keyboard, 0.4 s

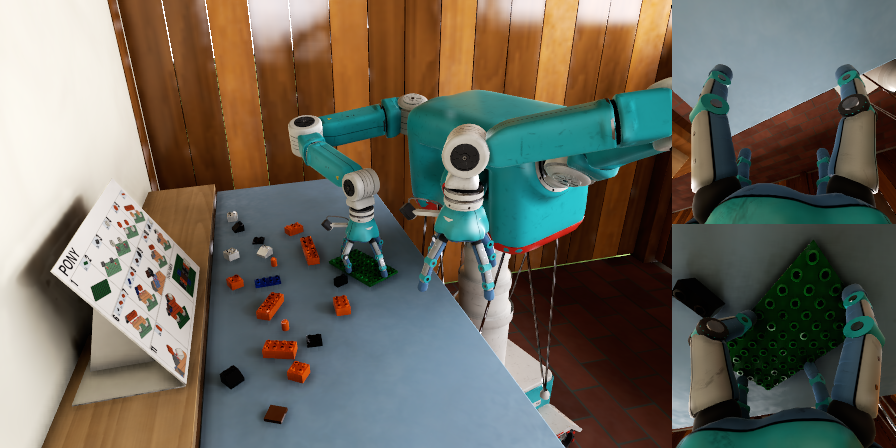R 35 632 1092, -1 100 0, 78 0 62, 78, tips 0 -46 123, 78 0 120, 0 45 123, -79 0 120. L 183 441 711, 0 100 0, -45 0 89, 126, tips 0 73 123, 73 0 123, 0 -73 123, -73 0 123. Base. Camera 651, -2 43 90, 100 5 0

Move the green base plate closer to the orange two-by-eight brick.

R> f2 s1 x15 ring 2 0 1
